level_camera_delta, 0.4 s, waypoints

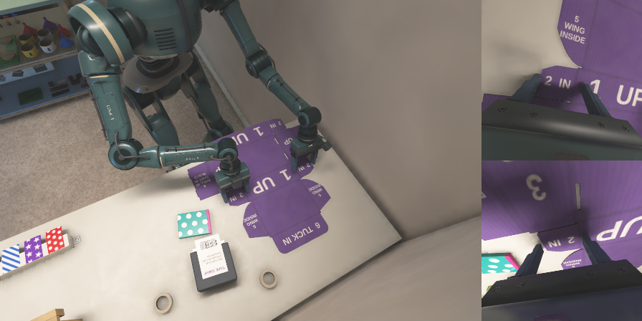R 23 898 347, 16 92 -35, 90 1 43, 76. L 283 894 474, 9 92 -38, -90 -9 -44, 81. Base. Camera 915, 4 88 48, 100 -4 0

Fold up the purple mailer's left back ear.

R498513500500500504502 L484467491495501509497 B500500500
